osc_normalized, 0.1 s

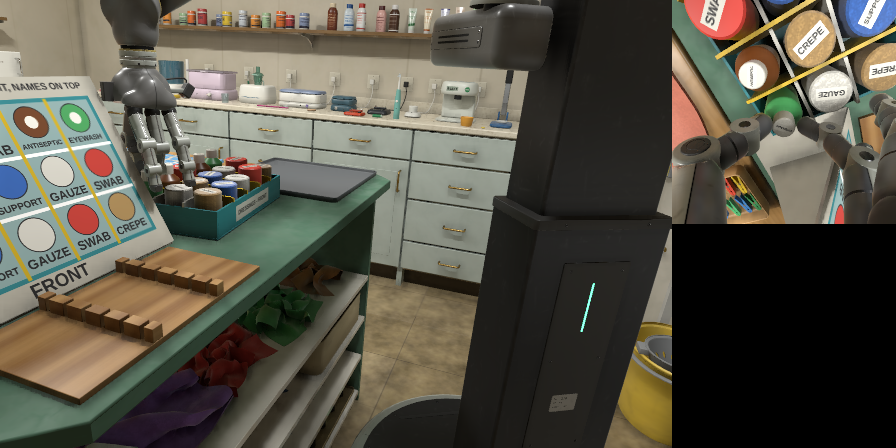R 185 676 907, -2 -1 -100, -82 -57 2, 26, tips 0 -24 175, 30 95 176, 0 24 178, -30 94 176. Base. Camera -705 506 1109, 93 -19 -33, -19 -98 5

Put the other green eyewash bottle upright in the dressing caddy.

[0.000, 0.000, 0.000, 0.000, 0.000, 0.000, 0.66, 0.000, 0.000, 0.000, 0.000, 0.000, 0.000, 0.000, 0.000, 0.000, 0.000, 0.000, 0.000, 0.000, 0.000, 0.000]
